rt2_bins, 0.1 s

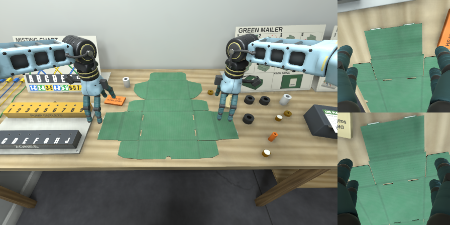R 569 -208 112, -4 1 -100, -99 14 4, 112, tips 19 -66 131, 19 66 131, -19 66 131, -19 -66 131. L 559 250 113, -4 1 -100, 99 -14 -4, 112, tips 19 66 131, 19 -66 131, -19 -66 131, -19 66 131. Base. Head 0 48. Camera 134 0 560, 66 0 -75, 0 -100 0

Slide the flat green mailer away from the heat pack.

0 129 126 114 129 127 132 0 128 128 128 128 128 128 128 128 128 128 128 128 129 127 115 128 128 132 0 128 128 128 128 128 128 128 128 128 128 128 128 128 128 128 128 128
